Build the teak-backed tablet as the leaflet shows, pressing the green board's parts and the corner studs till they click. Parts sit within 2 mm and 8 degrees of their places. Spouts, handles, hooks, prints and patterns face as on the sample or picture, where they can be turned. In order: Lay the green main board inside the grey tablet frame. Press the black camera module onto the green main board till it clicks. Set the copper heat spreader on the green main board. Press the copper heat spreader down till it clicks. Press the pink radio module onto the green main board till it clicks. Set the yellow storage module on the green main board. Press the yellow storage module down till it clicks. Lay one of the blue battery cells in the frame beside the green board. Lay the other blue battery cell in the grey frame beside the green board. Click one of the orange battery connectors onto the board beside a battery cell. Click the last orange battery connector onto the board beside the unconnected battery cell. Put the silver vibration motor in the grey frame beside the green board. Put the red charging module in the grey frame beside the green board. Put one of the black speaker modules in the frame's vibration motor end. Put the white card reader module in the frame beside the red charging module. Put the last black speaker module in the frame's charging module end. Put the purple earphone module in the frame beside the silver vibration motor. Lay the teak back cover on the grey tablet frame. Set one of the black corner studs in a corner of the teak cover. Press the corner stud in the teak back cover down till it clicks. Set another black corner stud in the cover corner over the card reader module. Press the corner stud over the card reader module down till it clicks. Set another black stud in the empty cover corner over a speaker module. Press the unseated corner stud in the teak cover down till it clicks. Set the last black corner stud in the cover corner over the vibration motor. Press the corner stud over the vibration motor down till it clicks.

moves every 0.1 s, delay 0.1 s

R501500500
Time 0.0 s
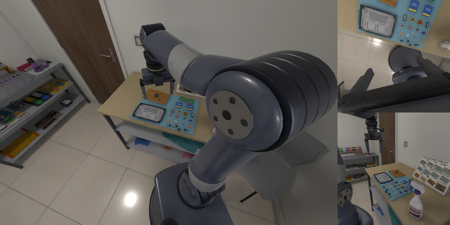C551 R489589354501600500597500525110e527522279

B500502496
B501506486
B502511472
B502516458
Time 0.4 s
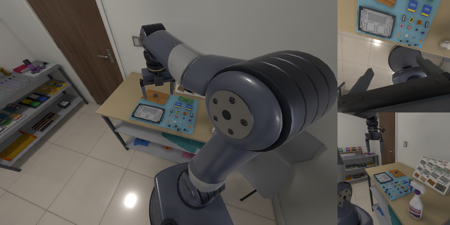C551 R489589354501600500597500525110e527522279

B503521447
B504524438
B504527431
B504528428
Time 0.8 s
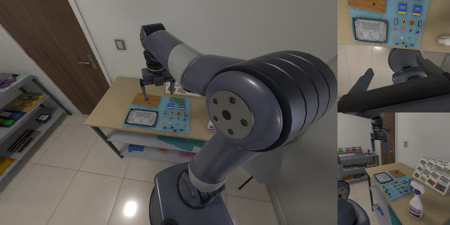C551 R489589354501600500597499525110e528522279

B505529427
B505528428
B505526433
B504522442
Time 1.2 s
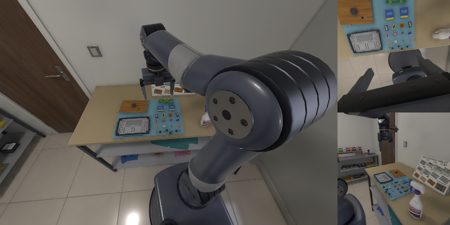C551 R489589354501600500597499525110e527522279

B503518452
B502514464
B501509478
hold
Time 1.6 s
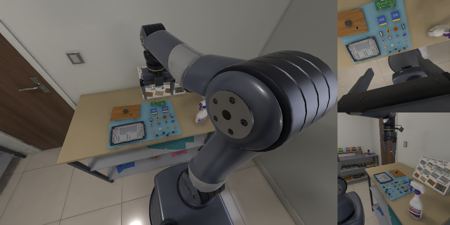C551 R489589354501600500597499525110e527522279

hold
B500500500
R502501498500499500500
R502502496500498500500
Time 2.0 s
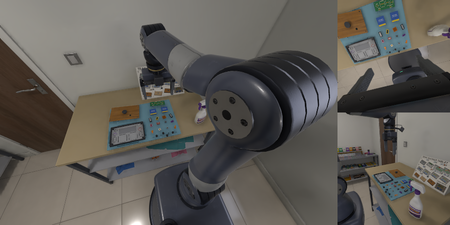C551 R489589354501600500597499525110e527522279

R504503494500496501500
R505504492500495501500
R505504493500496500500
R504502495501497500500
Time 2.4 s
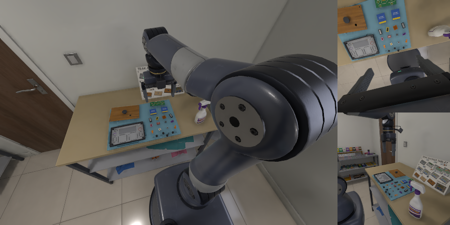C551 R491591351500600500595500531110e528522276

hold
R501500499500499500500
hold
hold
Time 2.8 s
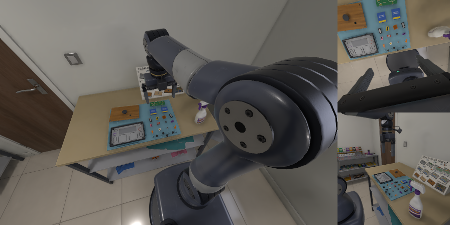C551 R491591351500600500594500533110e529522275

R500503504500498500460
R499508509500495500460
R497516517500489500460
R495523523500484500463
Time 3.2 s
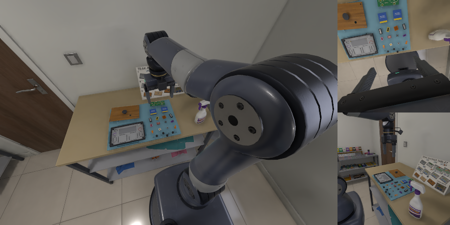C551 R491594353500600500592500538093e528522277

R494530529500481500500
R494533533500479500500
R494534535500477500500
R493533534501477500500
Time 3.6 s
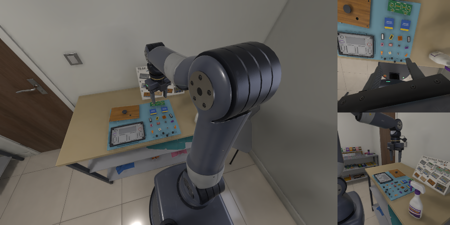C551 R488607366500600499577500564060e522524291

R493534534501477500500
R493534535500477500500
R493534535500477500500
R493534534501477501500
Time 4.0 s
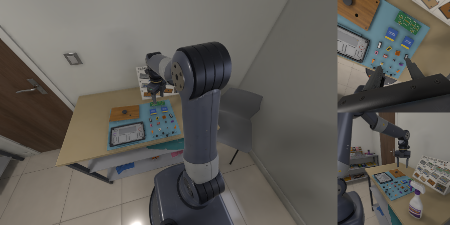C551 R485624383501600499546501589060e514532312

R494534534501477501500
R494533533501477500500
R493534534501477500500
R493533533500477500500
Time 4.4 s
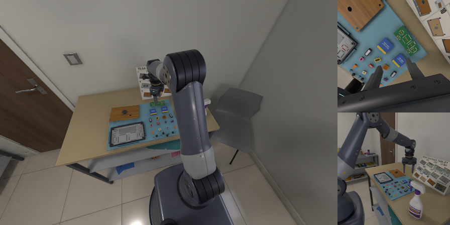C551 R482638397500600499517501598060e510540324

R494530530500479500500
R495525526501482500500
R497517518501488501500
R499510510501493501500
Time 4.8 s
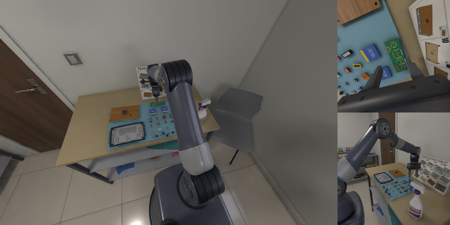C551 R479651410500600499486501599060e505555339

R500504504501497500500
hold
R500499500500500500500
hold
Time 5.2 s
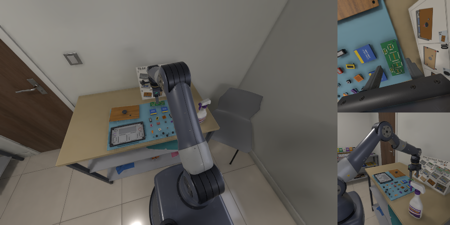C551 R479652411501600499484501599060e505556340

R501499499
hold
R501504499
R501510499
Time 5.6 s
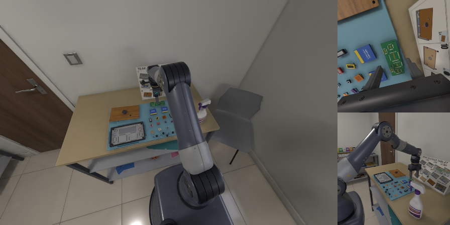C551 R479652411500600499484501599060e505556340

R501514499
R501515499
R501513499
R501510499
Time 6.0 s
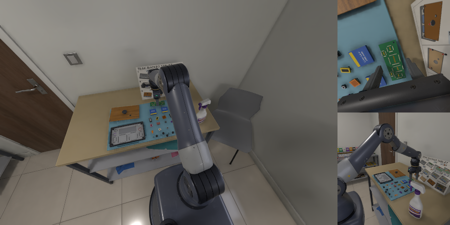C551 R479659411500600499484501599060e504559342

R501508499
R501506499
hold
hold
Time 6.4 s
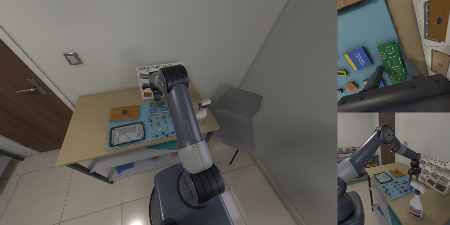C551 R479662411500600499484501599060e504560343

R500499500501500500478
hold
hold
R501499499
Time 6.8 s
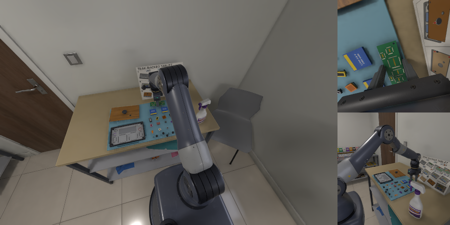C551 R479662411501600500484500599044e504560343

R501498499
R501494499
R500489499500500500494
R497487495
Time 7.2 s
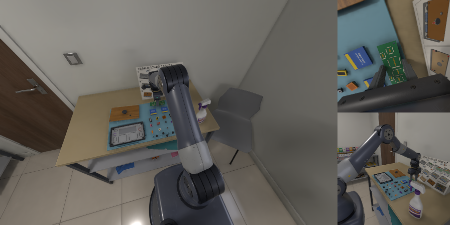C551 R479661411501600500484500599043e504559342

R494488490
R487489482
R481490474499499500500
R476493467500498500500
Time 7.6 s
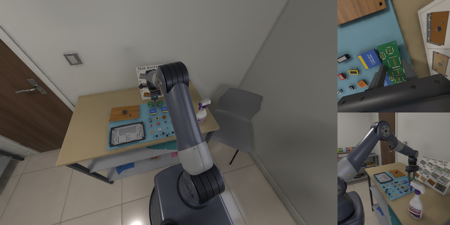C551 R473655404501600500483500599043e502554337

R473497463500498501500
R471499461
R472499461499499500500
R471499460500498500500
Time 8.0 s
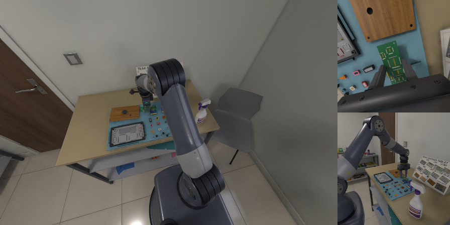C551 R461655387500600500481500598043e497548328

R472500461500498500500
R472500461
R471501461499498501500
R472502462
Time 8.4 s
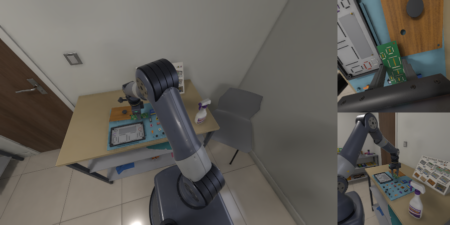C551 R450655373501600500479500598043e492545321

R472504461500498500500
R475505466
R479504471499499500500
R486503479
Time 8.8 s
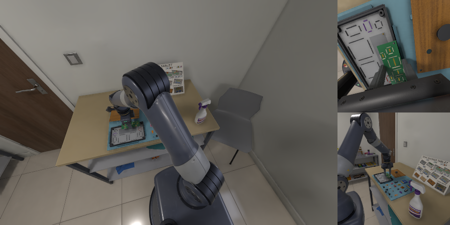C551 R438657358501600500476500597043e486544314

R492502487500499501500
R497501494
hold
hold
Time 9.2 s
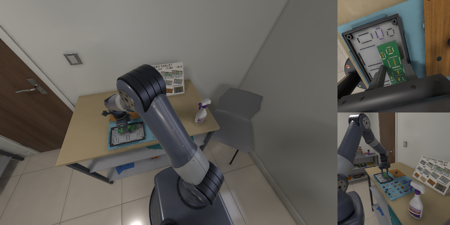C551 R434658353500600500475500597043e484544311

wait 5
R501503500
R501507500
R501508500
R501507500
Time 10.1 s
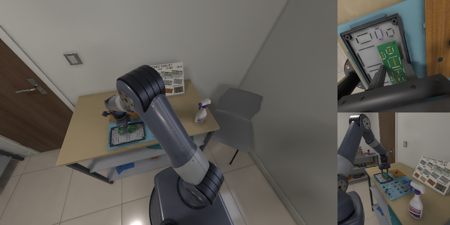C551 R434660353500600500475500597043e483545312

R501506500
R501504500
R501502499
hold
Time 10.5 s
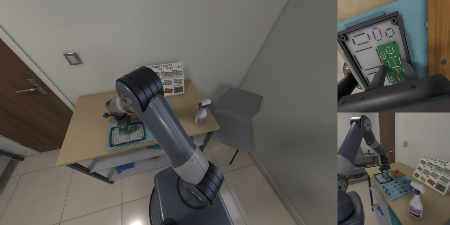C551 R434663353500600500475500597043e482546313

hold
R501500500500500499510
R501500500500500500503
R501497500
R501491499500500500500
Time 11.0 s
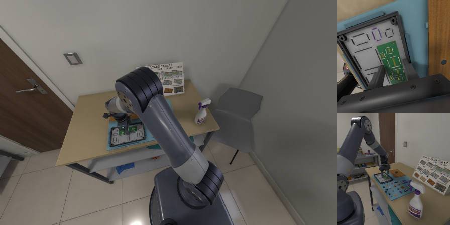C551 R434663353500600500475500597046e482546313

R504485500500500500477
R508482501500501500500
R517482504
R527483507500502500500
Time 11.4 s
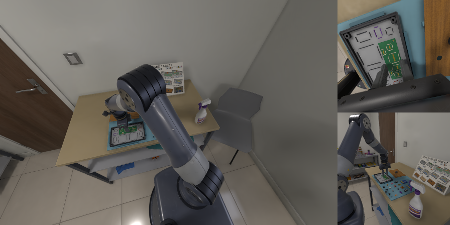C551 R437657353501600500476500597024e486543311

R538487509500503500500
R544493510500504500500
R547497512500504500500
R548499512500504500500
